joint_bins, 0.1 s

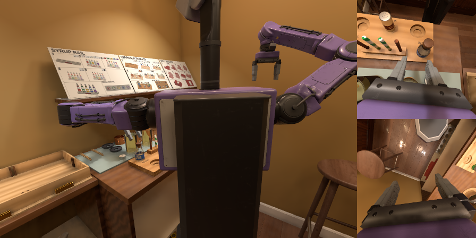R joints 163 59 56 101 13 -153 103, 379 -313 424, 0 0 -100, 0 100 0, 94. L joints 110 88 65 101 -10 -127 111, 360 385 130, -38 -49 -78, -78 62 -1, 49. Torso joints 755. Base. Camera -479 62 428, 97 8 -23, 7 -100 -4

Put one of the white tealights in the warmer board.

128 128 128 128 128 128 128 255 128 139 130 128 128 124 133 134 128 128 128 128
